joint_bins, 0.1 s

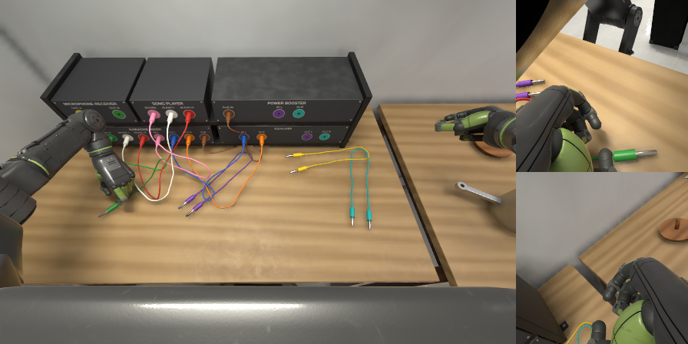R joints 73 98 -83 120 -128 38 -62, 464 -428 261, 54 52 -67, 56 -81 -18, 14, tips 17 27 106, 17 68 108, 6 44 74, -10 40 66, -22 39 59. L joints 51 47 -62 51 90 -112 -112, 361 427 45, -38 27 -89, 55 83 2, 14, tips 17 -26 106, 17 -68 108, 7 -43 74, -10 -40 66, -21 -39 59. Torso joints 446. Base. Head 0 58. Camera 91 0 640, 52 0 -85, 0 -100 0

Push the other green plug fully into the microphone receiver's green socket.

128 128 128 128 128 128 128 38 128 128 128 128 128 128 128 128 128 128 128 128 128 128 128 129 124 124 124 121 128 117 39 128 128 128 128 128 128 128 128 128 128 128 128 128 128 128 128 128 128 128 128 128
